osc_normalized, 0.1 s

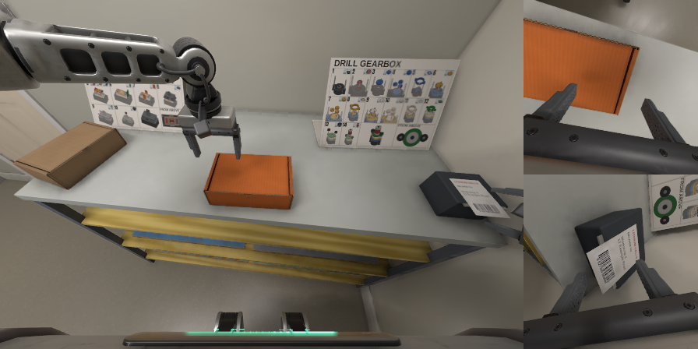R 321 -556 954, 68 -21 -70, 70 -8 71, 74. L 454 116 1007, 0 0 -100, 7 100 0, 97. Base. Head 0 50. Camera 117 0 1320, 64 0 -77, 0 -100 0

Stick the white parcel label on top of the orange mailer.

[0.000, 0.000, 0.000, 0.000, 0.000, 0.000, 0.39, 0.000, 0.000, 0.000, 0.000, 0.000, 0.000, -0.04, 0.000, 0.000, 0.000, 0.000, 0.000]
